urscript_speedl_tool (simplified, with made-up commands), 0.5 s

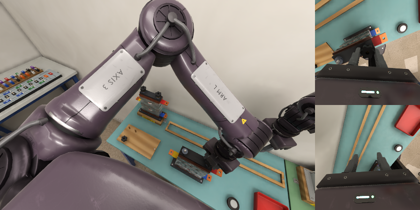R 448 514 205, 0 100 0, 2 0 -100, 52. L 223 540 134, 0 100 0, 52 0 -85, 39. Base. Camera 779, 0 77 64, 100 0 0

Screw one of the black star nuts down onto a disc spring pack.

right: speedl(in_tool([0.000, 0.000, 0.000, 0.00, 0.00, 0.00]), a=5)
right: rq_move(135)
left: speedl(in_tool([0.000, 0.001, 0.001, 0.00, 0.00, 2.09]), a=5)
left: rq_move(188)
set_base([0.000, 0.000, 0.000])
